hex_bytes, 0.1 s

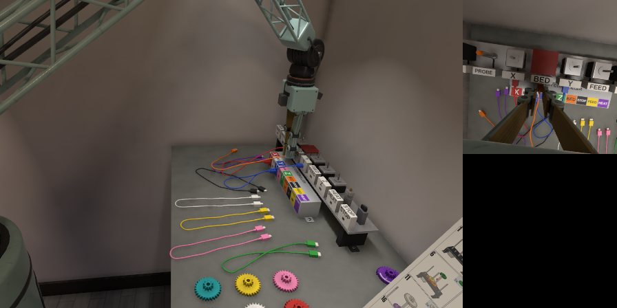R 239 463 965, 1 100 0, 17 0 -99, 15. Base. Camera 573, 3 45 89, 100 -8 0

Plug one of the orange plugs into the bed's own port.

811801802800800800FFF800800800
